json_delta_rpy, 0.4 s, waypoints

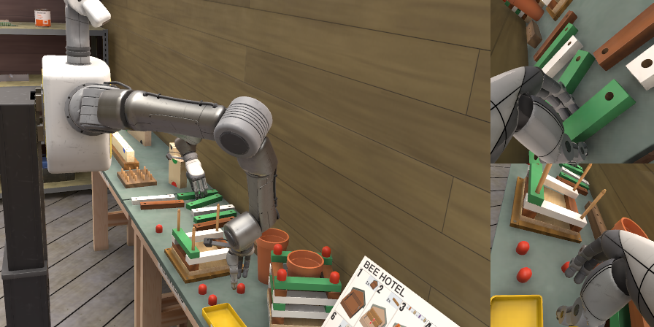R 444 -294 113, 0 0 -100, 42 91 0, 41, tips 14 22 134, 25 79 135, 7 79 135, -11 80 132. L 564 556 18, 17 1 -98, -9 100 0, 40, tips 14 -22 134, 25 -79 135, 7 -79 135, -11 -80 131. Camera -37 -1546 926, 34 88 -33, 94 -34 7

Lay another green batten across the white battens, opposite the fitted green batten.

{"right": {"position": {"x": 0.4, "y": 0.0, "z": 0.2}, "thumb": {"thumb_x": 0.3, "thumb_y": 0.0, "thumb_z": 0.0}, "index": {"index_x": 0.0, "index_y": -0.1, "index_z": 0.0}, "middle": {"middle_x": 0.0, "middle_y": 0.2, "middle_z": 0.0}}, "left": {"position": {"x": 0.5, "y": 0.4, "z": -0.6}, "rotation": {"roll": 0.2, "pitch": -0.2, "yaw": 0.3}, "grip": 0.26, "thumb": {"thumb_x": 1.5, "thumb_y": -7.1, "thumb_z": 0.0}, "index": {"index_x": 0.0, "index_y": 7.6, "index_z": 0.1}, "middle": {"middle_x": 0.0, "middle_y": 8.4, "middle_z": 0.0}, "ring": {"ring_x": 0.0, "ring_y": 8.8, "ring_z": 0.0}}}
